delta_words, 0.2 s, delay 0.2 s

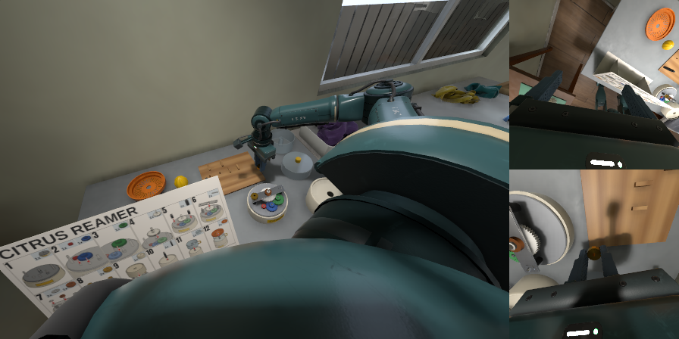R 21 490 462, -2 100 0, -55 -1 83, 24. L -552 129 65, 0 100 0, 74 0 67, 110. Base. Head -42 48. Camera 1381, 0 74 67, 100 0 0

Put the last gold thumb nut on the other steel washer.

R right 45 up 29 near 63 ccw 42 close 24 L right 0 B500500500
